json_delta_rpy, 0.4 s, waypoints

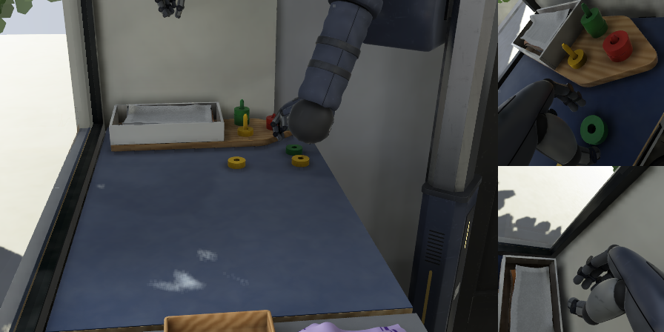R 623 195 1293, 0 0 -100, 99 13 0, 20, tips 15 29 124, 21 64 125, 4 65 125, -13 65 121, -28 66 109. L 293 93 979, 0 0 -100, -98 -22 0, 63, tips 15 -8 125, 23 -86 126, 6 -86 125, -9 -41 66, -21 -40 60. Base. Camera -416 1414 1544, 50 -77 -40, -84 -55 1

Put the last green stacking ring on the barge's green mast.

{"right": {"position": {"x": 0.0, "y": 0.1, "z": -0.1}, "thumb": {"thumb_x": 0.1, "thumb_y": -0.3, "thumb_z": -0.1}, "index": {"index_x": 0.0, "index_y": 0.3, "index_z": -0.2}, "middle": {"middle_x": 0.0, "middle_y": -0.1, "middle_z": 0.0}, "ring": {"ring_x": 0.0, "ring_y": 0.1, "ring_z": 0.0}, "little": {"little_x": 0.0, "little_y": 0.1, "little_z": 0.0}}, "left": {"position": {"x": 0.1, "y": 1.8, "z": -28.0}, "rotation": {"roll": -0.1, "pitch": -0.1, "yaw": 0.0}, "thumb": {"thumb_x": 0.0, "thumb_y": 0.3, "thumb_z": 0.0}, "index": {"index_x": 0.0, "index_y": -0.2, "index_z": 0.0}, "middle": {"middle_x": 0.0, "middle_y": -0.2, "middle_z": 0.6}, "little": {"little_x": 0.2, "little_y": 0.0, "little_z": 0.2}}}
